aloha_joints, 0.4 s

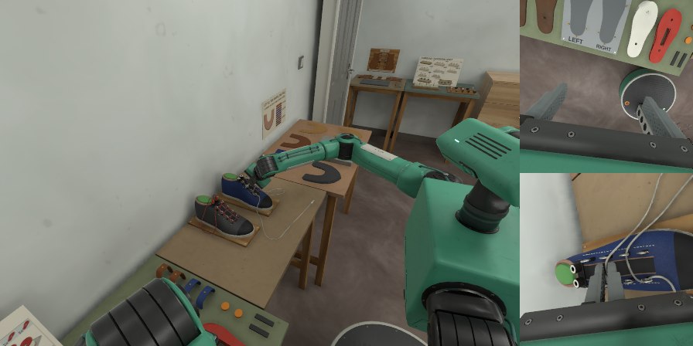R joints 88 39 -91 87 47 -83 153, 773 -299 115, 55 -37 -75, -79 7 -61, 5. L joints 165 70 -139 94 112 -112 19, 456 533 367, 0 0 -100, 0 -100 0, 110. Torso joints 535. Base. Camera 314 599 817, 35 -76 -54, -91 -41 -2
[2.875, 1.230, -2.421, 1.649, 1.963, -1.955, 0.324, 1.00, 1.544, 0.679, -1.584, 1.519, 0.829, -1.455, 2.669, 0.05, 0.535, 0.000, 0.000, 0.000]

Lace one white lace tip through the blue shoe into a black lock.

[2.875, 1.230, -2.421, 1.649, 1.962, -1.955, 0.324, 1.00, 1.542, 0.670, -1.582, 1.518, 0.827, -1.461, 2.674, 0.00, 0.535, 0.000, 0.000, 0.000]
